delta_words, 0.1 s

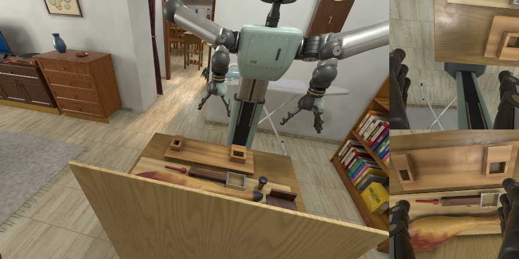R 115 431 771, 0 100 0, 97 0 -23, 126, tips 0 -75 145, 23 74 147, 0 74 147, -23 74 147. L 498 439 668, 0 100 0, -97 0 23, 126, tips 0 76 145, 23 -74 147, 0 -74 147, -23 -74 147. Base. Camera 746, 2 59 81, 100 -4 0

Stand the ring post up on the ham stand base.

R left 4 away 2 tipaway 0 L left 4 up 1 away 2 tipaway 0 B500499500
